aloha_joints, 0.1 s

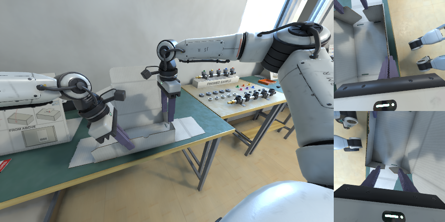R joints 129 42 -123 90 -64 85 -41, 498 -269 96, 4 -1 -100, 98 -18 4, 66. L joints 119 7 -117 82 -43 59 -45, 453 -76 50, -7 -34 -94, -98 22 -1, 3. Torso joints 196. Base. Head -32 33. Camera 142 -45 386, 71 -44 -54, -53 -85 0
[2.068, 0.129, -2.036, 1.428, -0.749, 1.030, -0.793, 0.02, 2.251, 0.738, -2.151, 1.565, -1.117, 1.481, -0.724, 0.51, 0.196, 0.000, 0.000, 0.000, -0.554, 0.581]

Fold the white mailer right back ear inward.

[2.060, 0.114, -2.053, 1.421, -0.753, 1.018, -0.764, 0.00, 2.215, 0.727, -2.156, 1.525, -1.096, 1.490, -0.755, 0.52, 0.194, 0.000, 0.000, 0.000, -0.554, 0.581]
